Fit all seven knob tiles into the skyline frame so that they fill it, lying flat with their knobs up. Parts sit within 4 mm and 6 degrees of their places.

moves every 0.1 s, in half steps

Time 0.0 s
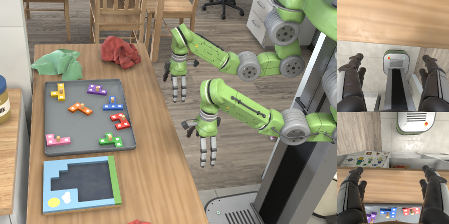C539 R536742585500600500529500404126t518426647i518574647m482574647r482426647e608707588 L559742499500600500471500596126t518574647i518426647m482426647r482574647e632705496

R503498499 L503498499
R503494499 L503494499
R503480499e498482499 L503480499e498482499
R503466499e498468499 L503468499e498468499
R502462501e500464500 L503464499e500464500
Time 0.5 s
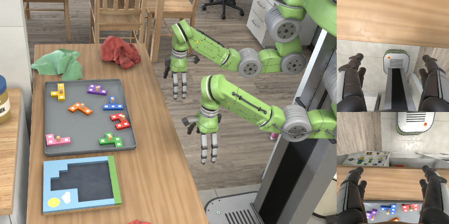C539 R536737585500600500529500404126t518426647i518574647m482574647r482426647e608703588 L559737499500600500471500596126t518574647i518426647m482426647r482574647e632701496

R503474499e500474500 L503474499e500474500
R503488499
hold
L502498501
hold
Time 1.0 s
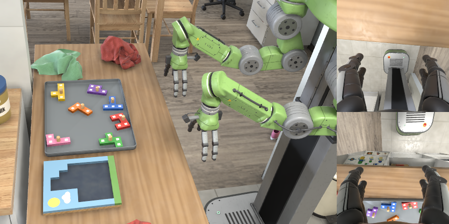C539 R536735585500600500529500404126t518426647i518574647m482574647r482426647e608700588 L559735499500600500471500596126t518574647i518426647m482426647r482574647e632698496

L503498499
B500500499
B501501494
B503501486
B505502477
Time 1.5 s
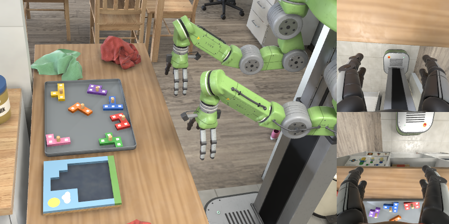C539 R537735588500600500526500403126t518426647i518574647m482574647r482426647e608700589 L557735501500600500474500597126t518574647i518426647m482426647r482574647e630698496

B507503468
B509504459
B511504451
B512504445
B513504438
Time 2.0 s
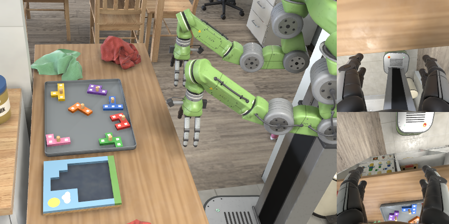C539 R541735606500600500509500400126t518426647i518574647m482574647r482426647e611700594 L546735517500600500491500600126t518574647i518426647m482426647r482574647e618698499

B514505432
B515506428
B517506423
B518506420
B517506419
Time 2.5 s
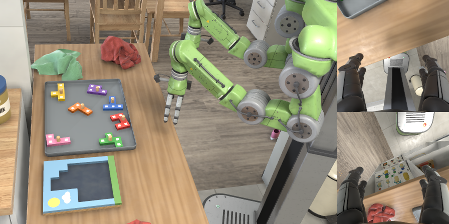C539 R554735634500600500480500402126t518426647i518574647m482574647r482426647e618700602 L534735546500600500520500598126t518574647i518426647m482426647r482574647e599698508

B517506418
B518506419
B518506419
B517506422
B516506425
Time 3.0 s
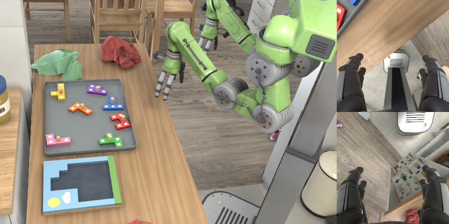C539 R576735657500600500452500412126t518426647i518574647m482574647r482426647e628700608 L531735580500600500548500588126t518574647i518426647m482426647r482574647e581698524

B515506429
B514505433
B513505440
B512504446
B510504453
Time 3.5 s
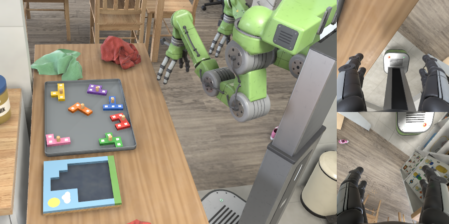C539 R597735670500600500433500426126t518426647i518574647m482574647r482426647e637700610 L535735605500600500567500574126t518574647i518426647m482426647r482574647e571698540

B508503461
B506503470
B504502479
B503501488
hold
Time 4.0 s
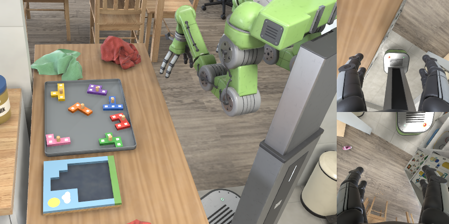C539 R606735673500600500427500432126t518426647i518574647m482574647r482426647e641700610 L539735614500600500573500568126t518574647i518426647m482426647r482574647e568698547

hold
hold
hold
L497498493500496500500t500495500i500505500m500505500r500495500
L492498490500488500500t500490500i500510500m500510500r500490500
L485500483500478500500t500488500i500512500m500512500r500488500
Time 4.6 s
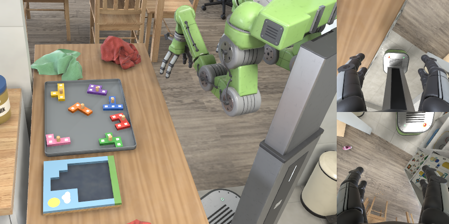C539 R606735673500600500427500432126t518426647i518574647m482574647r482426647e641700610 L538735613500600500570500571122t518569647i518431647m482431647r482569647e568698547

L477500476500470500500t500490500i500511500m500511500r500489500
L470500469500460500500t500493500i500511500m500511500r500489500
L461498464500450500500t500495500i500511500m500511500r500489500
L457500459500444500500t500495500i500511500m500511500r500489500
L455498458500442500500t500494500i500511500m500511500r500489500
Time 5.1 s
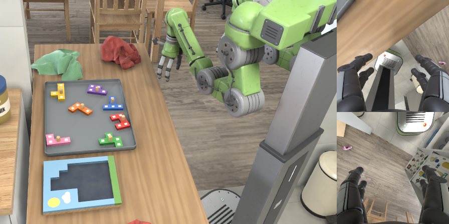C539 R606735673500600500427500432126t518426647i518574647m482574647r482426647e641700610 L529735605500600500536500593092t518557647i518448647m482448647r482552647e566699544

L456500456499442502500t500493500i500511500m500511500r500489500
L458500455499442502500t500492500i500511500m500511500r500489500
L456500454500442500500t500491500i500512500m500512500r500488500
L456498454500442500500t500491500i500512500m500512500r500488500
L457498452497440501500t500491500i500512500m500512500r500488500
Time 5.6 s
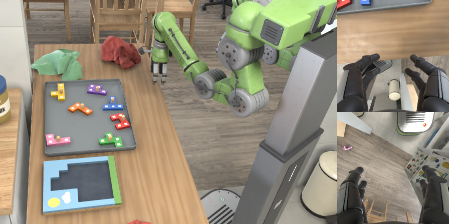C539 R606735673500600500427500432126t518426647i518574647m482574647r482426647e641700610 L516735593500600501482499598064t518544647i518464647m482464647r482536647e564700540

L457500452497442501500t500491500i500505500m500505500r500495500
L458500450500442500500t500489500i500506500m500506500r500494500
L456498449499442502500t500488500
L457498447499442502500t500496499i500508498m500508498r500492498
L458498446499440502500t500485496i500524492m500524492r500476492
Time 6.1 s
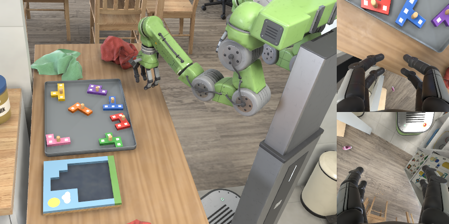C539 R606735673500600500427500432126t518426647i518574647m482574647r482426647e641700610 L504735580500600500432500574040t518529647i518474647m482474647r482526647e562700537

L458500446500442500500t500498500i500502500m500502500r500498500
L459502444500442500500t500488498i500511497m500511497r500489497
L461504442499442502500t500504502i500487504m500487504r500513504
L462504441499442502500
L464506440499444502500
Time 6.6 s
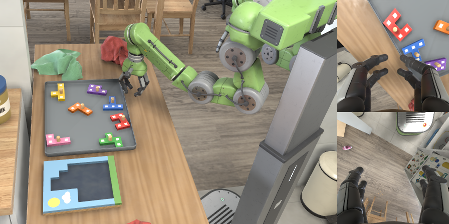C539 R606735673500600500427500432126t518426647i518574647m482574647r482426647e641700610 L493736565500600501404500527030t518524646i518479646m482479646r482521646e558701534

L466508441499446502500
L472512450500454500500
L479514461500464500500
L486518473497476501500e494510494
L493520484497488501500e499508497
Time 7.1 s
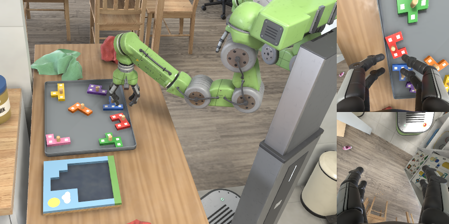C539 R606735673500600500427500432126t518426647i518574647m482574647r482426647e641700610 L486739553500600501401500489037t518526647i518474647m482474647r482526647e555704531

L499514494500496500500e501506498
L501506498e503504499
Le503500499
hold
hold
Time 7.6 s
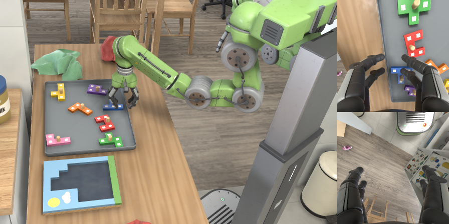C539 R606735673500600500427500432126t518426647i518574647m482574647r482426647e641700610 L485742552500600500401500486037t518526647i518474647m482474647r482526647e555705531

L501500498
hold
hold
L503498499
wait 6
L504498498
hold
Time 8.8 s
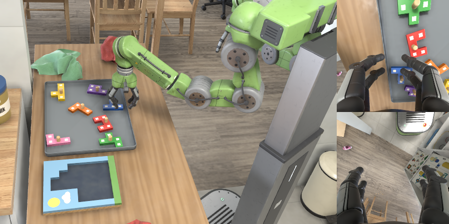C539 R606735673500600500427500432126t518426647i518574647m482574647r482426647e641700610 L486742552500600500401500486037t518526647i518474647m482474647r482526647e555705531

hold
hold
L497498498500494500500t500498500i500502500m500502500r500498500
L492498497500488500500t500490497i500514496m500514496r500486496
L485500493500480500500t500498500i500503500m500503500r500497500e490496501
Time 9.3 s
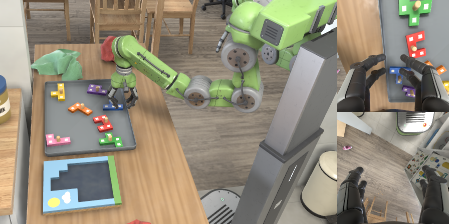C539 R606735673500600500427500432126t518426647i518574647m482574647r482426647e641700610 L484742552500600500402500480025t518521646i518480645m482480645r482520645e554705531

L479500492499472502500t500493498i500509497m500509497r500491497e486492500
L471500489499462502500t500484494i500522491m500522491r500478491e477492502
L464502487500452500500t500498500i500503500m500503500r500497500e471492501
Re499502502 L460504485502446501500t500505502i500493503m500493503r500507503e469488500
L458506484501446503500i500485506e469498500
